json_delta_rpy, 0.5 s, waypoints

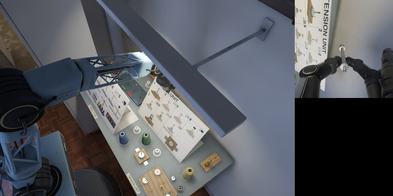R 808 119 1198, 54 8 -84, 80 27 54, 4, tips 0 -16 175, 30 103 174, 0 12 178, -30 102 174. Base. Camera 419 -375 1982, 23 51 -83, 90 -44 -2

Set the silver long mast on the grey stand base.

{"arm": {"position": {"x": -14.8, "y": 83.5, "z": -4.6}, "rotation": {"roll": -14.1, "pitch": 2.8, "yaw": 28.9}, "grip": 0.00, "thumb": {"thumb_x": 0.0, "thumb_y": 19.2, "thumb_z": -8.9}, "index": {"index_x": 0.0, "index_y": 5.9, "index_z": -4.4}, "middle": {"middle_x": 0.0, "middle_y": -29.5, "middle_z": -16.2}, "ring": {"ring_x": 0.0, "ring_y": 6.0, "ring_z": -4.4}}}
